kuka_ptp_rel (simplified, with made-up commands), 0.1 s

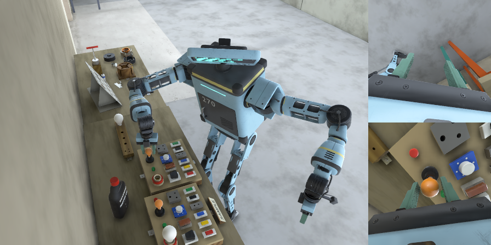R joints 92 36 -86 100 -103 88 21, 476 -159 120, 1 0 -100, -68 73 -1, 48. L joints 66 107 -80 100 96 -60 96, 249 646 107, 0 1 -100, 97 24 0, 68. Torso joints 478. Base. Camera 1151 802 1258, -55 -55 -63, -70 72 -2

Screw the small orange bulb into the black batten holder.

R: PTP_REL {A1 0.35, A2 0.09, A3 -0.48, A4 -0.03, A5 0.32, A6 -0.44, A7 -10.85}
